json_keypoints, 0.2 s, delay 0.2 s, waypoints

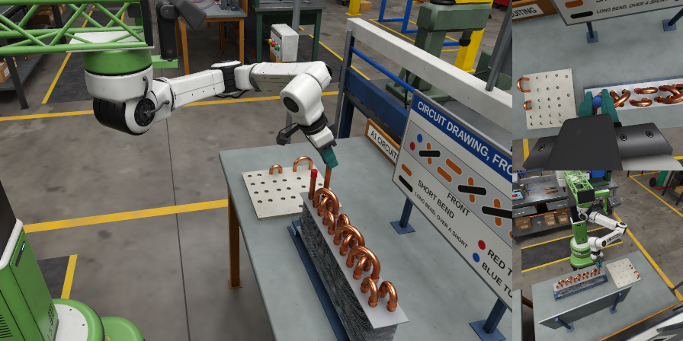R 833 -49 296, 46 3 -89, 6 -100 0, 17. Base. Camera 426 -890 856, 20 81 -55, 97 -22 2
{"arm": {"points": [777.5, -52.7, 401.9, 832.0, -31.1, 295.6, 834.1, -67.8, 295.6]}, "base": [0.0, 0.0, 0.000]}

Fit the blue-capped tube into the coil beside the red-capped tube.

{"arm": {"points": [778.6, -52.5, 390.5, 832.5, -39.3, 283.7, 833.6, -59.3, 283.7]}}
